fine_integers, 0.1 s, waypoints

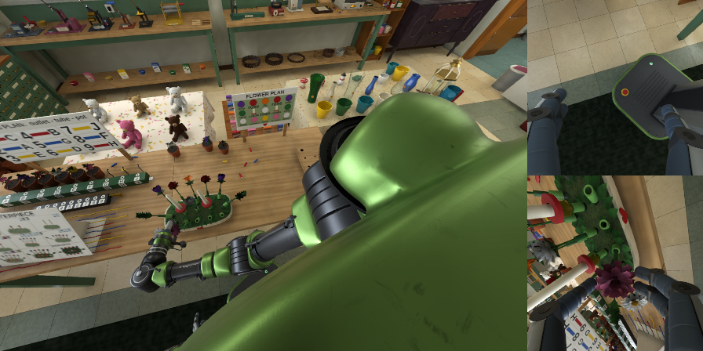R 527 105 1009, 56 -25 -79, -51 64 -57, 51, tips 0 -34 145, 12 35 147, -12 32 147. L 159 230 707, 30 -34 -89, -78 -62 -3, 126, tips 0 75 145, 12 -74 147, -12 -74 147. Base. Head -42 57. Camera 99 -59 1811, 40 -35 -85, -67 -75 0
52682,10491,100908,-9684,24232,-6428,5077,0,-3425,14497,1152,3483,14651,-1151,3243,14669,15900,22988,70676,25954,-12692,6457,12610,0,7517,14544,1151,-7407,14654,-1151,-7407,14654,0,0,0,-7288,9997

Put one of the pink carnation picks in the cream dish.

53194,9973,99837,-9683,24066,-6391,3615,0,-2810,14415,1151,3006,14585,-1152,2904,14630,15923,23025,70647,25920,-12734,6471,12610,0,7517,14544,1152,-7410,14652,-1152,-7410,14652,-12,-41,-3,-7221,9997
